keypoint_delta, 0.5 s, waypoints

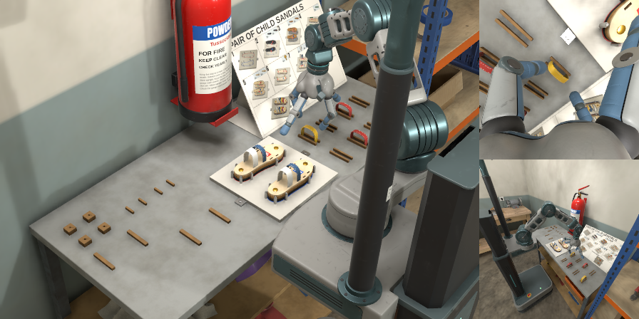R 207 1188 1634, -4 100 -4, -74 -1 67, 64, tips 0 -41 158, 124 0 139, 0 42 157, -124 0 138. Base. Camera 1263, 0 63 77, 100 0 0

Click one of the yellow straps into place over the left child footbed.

R498542498500500504505501497t500500500i500500500m500500500r500500500 B500500500
